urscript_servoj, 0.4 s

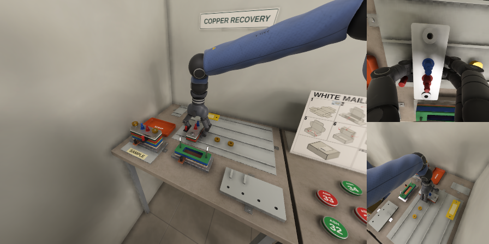R joints 123 18 -118 107 -65 24 -72, 714 3 22, 1 0 -100, -35 -94 0, 54, tips 0 -39 177, 15 38 178, -15 38 178. Torso joints 440. Base. Head 7 34. Camera 144 7 471, 82 10 -56, 12 -99 0
servoj([2.1445, 0.3059, -2.0537, 1.8690, -1.1344, 0.4184, -1.2568])
rq_move(164)
set_thumb([0.000, -0.039, 0.177])
set_index([0.015, 0.038, 0.178])
set_middle([-0.015, 0.038, 0.178])
set_torso([0.440])
set_base([0.000, 0.000, 0.0000])
set_head([0.1172, 0.5935])

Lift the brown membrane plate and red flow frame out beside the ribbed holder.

servoj([2.1450, 0.3082, -2.0530, 1.8715, -1.1330, 0.4161, -1.2561])
rq_move(139)
set_thumb([0.000, -0.048, 0.177])
set_index([0.015, 0.044, 0.178])
set_middle([-0.015, 0.044, 0.178])
set_base([0.000, 0.000, 0.0003])
